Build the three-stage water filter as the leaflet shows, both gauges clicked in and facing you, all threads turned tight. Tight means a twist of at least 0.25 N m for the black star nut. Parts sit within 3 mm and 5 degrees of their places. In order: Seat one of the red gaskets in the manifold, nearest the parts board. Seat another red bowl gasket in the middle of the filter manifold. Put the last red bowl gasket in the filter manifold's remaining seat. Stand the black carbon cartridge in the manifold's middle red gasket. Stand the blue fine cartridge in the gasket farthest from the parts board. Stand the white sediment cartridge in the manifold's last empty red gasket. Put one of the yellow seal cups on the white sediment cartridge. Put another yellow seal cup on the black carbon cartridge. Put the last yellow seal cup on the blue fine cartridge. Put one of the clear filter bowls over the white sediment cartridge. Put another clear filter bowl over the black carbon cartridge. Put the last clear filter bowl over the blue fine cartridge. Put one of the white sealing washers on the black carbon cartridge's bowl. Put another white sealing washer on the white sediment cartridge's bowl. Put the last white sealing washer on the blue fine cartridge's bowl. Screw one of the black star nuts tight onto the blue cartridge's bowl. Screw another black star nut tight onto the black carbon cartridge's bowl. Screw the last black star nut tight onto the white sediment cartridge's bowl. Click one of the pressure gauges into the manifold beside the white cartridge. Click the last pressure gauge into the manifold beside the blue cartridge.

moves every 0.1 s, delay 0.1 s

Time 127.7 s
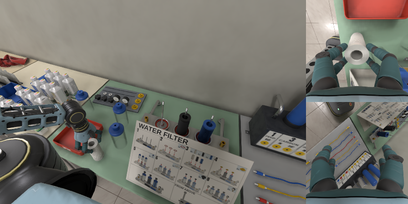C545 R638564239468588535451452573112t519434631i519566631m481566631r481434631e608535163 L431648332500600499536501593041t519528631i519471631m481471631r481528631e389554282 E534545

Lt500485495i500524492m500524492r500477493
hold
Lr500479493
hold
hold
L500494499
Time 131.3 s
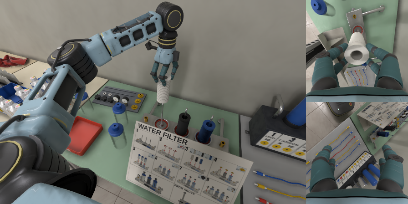C545 R638564239468588535451452573112t519434631i519566631m481566631r481434631e607535162 L512583371499600499559501581038t519527630i519473631m481473630r481526630e447548335 E534545

hold
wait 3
L498499499
hold
hold
hold
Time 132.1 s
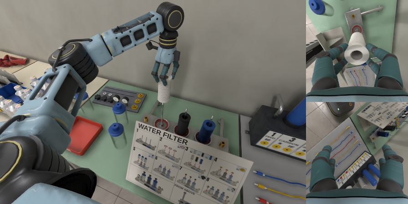C545 R638564239467588535451452573112t519434631i519566631m481566631r481434631e608535162 L513583372500600500559500580038t519527630i519473631m481473630r481526630e448548335 E534545

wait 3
L498507498
L497515498
L497529498t499487497i501522493m501523492r501479493
L497539499e495512499
L498548499
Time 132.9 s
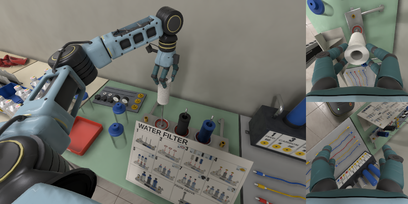C545 R638564239467588535451452573112t519434631i519566631m481566631r481434631e608535162 L513586371500600500560500580038t519527630i519473631m481473630r481526630e447550335 E534545

L498553500
L499556499
L498556499
L498556499
L498555499
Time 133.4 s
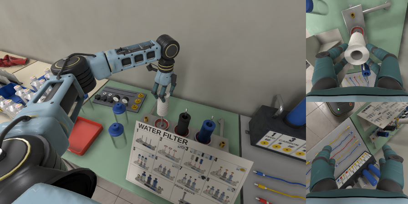C545 R638564239467588535451452573112t519434631i519566631m481566631r481434631e608535162 L512608371500600500560500580038t519527630i519473631m481473630r481526630e445557335 E534545

L499551499
L499545499e505514499
L499534500
L499525500
L499518499
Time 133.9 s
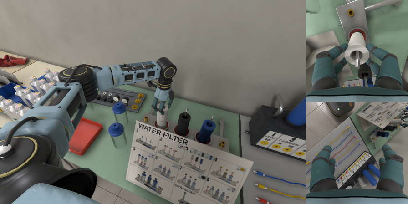C545 R638564239467588535451452573112t519434631i519566631m481566631r481434631e608535162 L512628371500600499559501580038t519527630i519473631m481473630r481526630e446564334 E534545

L498514499
L498509499
hold
L499501499
hold
